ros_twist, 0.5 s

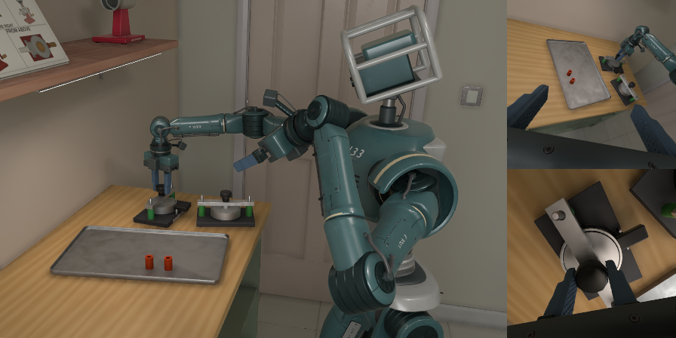R 562 -488 93, 0 1 -100, -75 66 0, 38. L 357 116 409, 48 -69 -54, -69 -68 27, 110. Base. Camera 542 1145 737, -16 -93 -33, -99 16 4

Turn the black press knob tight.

right_twist: {linear: {x: 0.000, y: 0.000, z: -0.001}, angular: {x: 0.00, y: 0.00, z: -1.25}}
right_gripper: {position: 0.036}
left_twist: {linear: {x: 0.000, y: 0.000, z: 0.000}, angular: {x: 0.00, y: 0.00, z: 0.00}}
left_gripper: {position: 0.110}
cmd_vel: {linear: {x: 0.000, y: 0.000}, angular: {z: 0.000}}
